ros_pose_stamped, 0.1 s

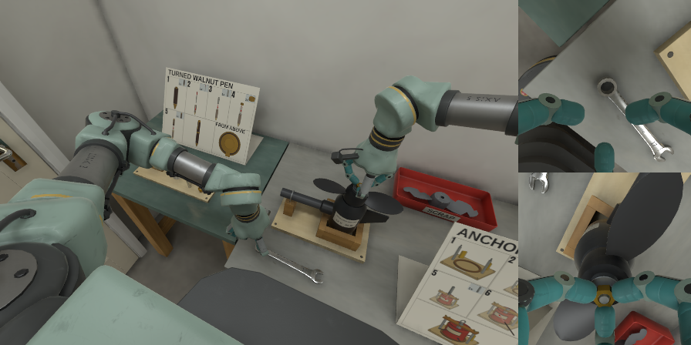R 535 -42 225, 0 -1 -100, 100 3 0, 15, tips 0 -17 133, 14 8 133, -12 7 133. L 360 169 85, 10 -8 -99, 98 -15 11, 39, tips 0 28 133, 24 -14 132, -24 -14 132. Base. Head 25 48. Camera 98 35 689, 60 28 -75, 42 -91 0
right_pose: {position: {x: 0.5354, y: -0.0420, z: 0.2252}, orientation: {x: 0.696, y: 0.718, z: -0.002, w: 0.002}}
right_gripper: {position: 0.0151}
right_thumb: {thumb_x: 0.0000, thumb_y: -0.0165, thumb_z: 0.1326}
right_index: {index_x: 0.0142, index_y: 0.0077, index_z: 0.1327}
right_middle: {middle_x: -0.0120, middle_y: 0.0072, middle_z: 0.1330}
left_pose: {position: {x: 0.3604, y: 0.1693, z: 0.0855}, orientation: {x: 0.758, y: 0.649, z: 0.012, w: 0.061}}
left_gripper: {position: 0.0392}
left_thumb: {thumb_x: 0.0000, thumb_y: 0.0281, thumb_z: 0.1325}
left_index: {index_x: 0.0238, index_y: -0.0136, index_z: 0.1322}
left_middle: {middle_x: -0.0235, middle_y: -0.0138, middle_z: 0.1322}
base: {forward: 0.0000, left: 0.0000, turn_left: 0.000}
head: {pan: 0.437, tilt: 0.838}

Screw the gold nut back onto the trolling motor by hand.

right_pose: {position: {x: 0.5358, y: -0.0422, z: 0.2247}, orientation: {x: 0.872, y: 0.489, z: -0.003, w: 0.001}}
right_gripper: {position: 0.0000}
right_thumb: {thumb_x: 0.0000, thumb_y: -0.0130, thumb_z: 0.1305}
right_index: {index_x: 0.0091, index_y: 0.0052, index_z: 0.1296}
right_middle: {middle_x: -0.0090, middle_y: 0.0052, middle_z: 0.1300}
left_pose: {position: {x: 0.3607, y: 0.1691, z: 0.0854}, orientation: {x: 0.758, y: 0.649, z: 0.012, w: 0.061}}
left_gripper: {position: 0.0394}
left_thumb: {thumb_x: 0.0000, thumb_y: 0.0280, thumb_z: 0.1325}
left_index: {index_x: 0.0237, index_y: -0.0136, index_z: 0.1318}
left_middle: {middle_x: -0.0238, middle_y: -0.0137, middle_z: 0.1319}
head: {pan: 0.435, tilt: 0.838}
